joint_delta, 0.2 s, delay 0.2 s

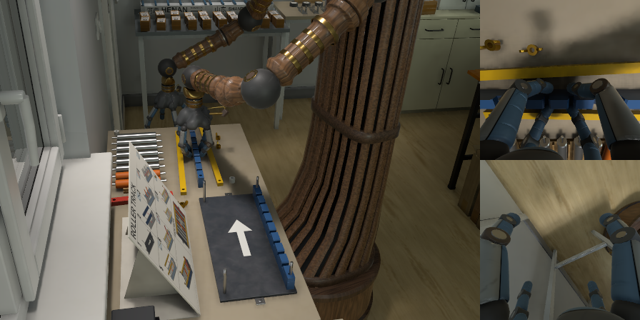R joints 102 46 -112 77 47 -66 -96, 418 -621 655, 0 0 -100, 0 100 0, 195, tips 0 -110 179, 109 0 179, 0 109 179, -109 0 179. L joints 11 56 -105 91 55 -78 28, 488 -132 806, 0 0 -100, -48 88 0, 45, tips 0 33 179, 32 0 179, 0 -32 179, -32 0 179. Torso joints 480. Base. Camera 1090 1406 1753, -39 -76 -51, -90 44 3

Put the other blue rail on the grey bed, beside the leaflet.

R500500500501500500500500i500500500m500500500r500500500 L500499500498498502499494t500495500i495500500m500505500r505500500 B500500500
